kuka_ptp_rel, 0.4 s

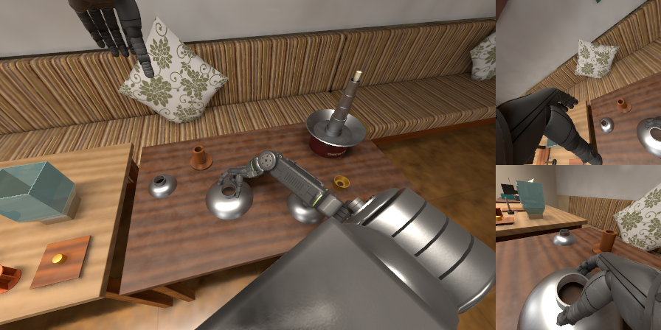R joints 3 32 -7 93 71 -59 -5, 474 -217 54, -14 57 -81, 97 24 0, 74, tips 13 -4 105, 20 83 105, 5 82 106, -8 34 55, -18 33 50. L joints 151 -1 -116 82 -61 70 -108, 470 -92 544, 0 0 -100, -100 0 0, 81, tips 13 10 103, 18 -89 104, 3 -90 105, -11 -90 102, -24 -88 86. Torso joints 723. Camera 115 -47 668, 52 -37 -77, -58 -81 0

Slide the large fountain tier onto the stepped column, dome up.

R: PTP_REL {A1 -0.17, A2 -0.06, A3 0.00, A4 0.03, A5 -0.03, A6 0.12, A7 -0.08}
R: GRIP(65.3)
R: SET_thumb({thumb_x -0.1, thumb_y 3.9, thumb_z 0.0})
R: SET_index({index_x 0.0, index_y -4.4, index_z 0.0})
R: SET_middle({middle_x 0.0, middle_y -4.7, middle_z 0.0})
